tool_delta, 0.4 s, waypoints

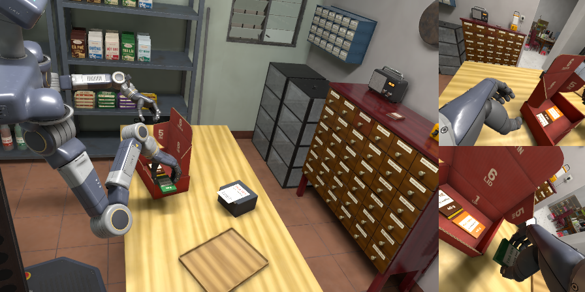R -94 778 1005, 7 99 -14, 87 1 50, 50, tips 15 12 125, 21 77 126, 4 77 125, -13 75 122, -27 73 109. L -222 727 1385, 30 64 -70, -92 0 -39, 45, tips 15 -17 124, 21 -76 125, 4 -77 125, -13 -77 122, -27 -79 109. Base. Camera 1727, 8 51 86, 99 -15 0

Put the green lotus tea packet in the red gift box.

R592506486500500499485t500507499i500495499m500498500r500499500l500500500 L499500500500500500501t500500500i500500500r500500500l500500500 B500500500
